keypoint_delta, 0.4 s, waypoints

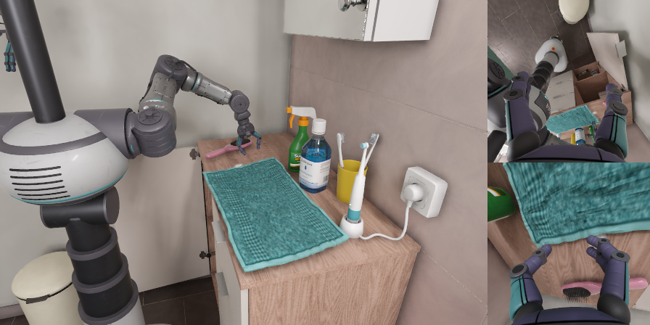R 20 395 932, 24 97 8, -94 25 -23, 40, tips 0 -25 96, 8 25 97, -8 26 97. L -576 102 827, 0 100 0, 25 0 97, 83, tips 0 50 96, 8 -49 97, -8 -49 97. Camera 1290, 0 43 90, 100 1 0

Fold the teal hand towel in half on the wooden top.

R373517454477514490466499486t500500500i500500500m500500500 L500500500
